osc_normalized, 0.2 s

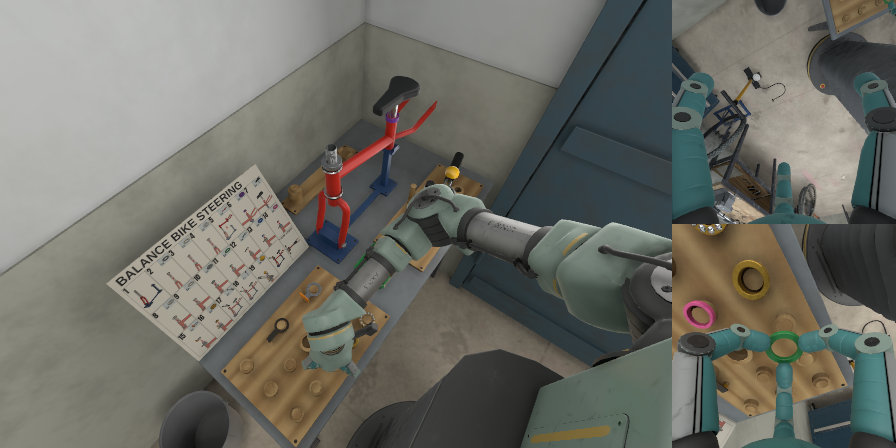R 381 -93 68, 0 0 -100, -43 90 0, 31, tips 0 -24 133, 21 12 132, -20 12 132. L 408 350 593, 0 0 -100, 0 -100 0, 142, tips 0 82 147, 71 -41 147, -71 -41 147. Base. Camera 246 47 897, 34 -45 -82, -82 -57 -3

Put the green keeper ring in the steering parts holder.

[0.001, 0.001, -0.019, 0.000, 0.000, 0.000, 0.76, 0.000, 0.000, 0.000, 0.000, 0.000, 0.000, 0.000, 0.000, 0.000, 0.000, 0.000, 0.000, 0.000, 0.000, 0.000, -1.00, 0.000, 0.000, 0.000, 0.000, 0.000, 0.000, 0.000, 0.000, 0.000, 0.000, 0.000, 0.000]
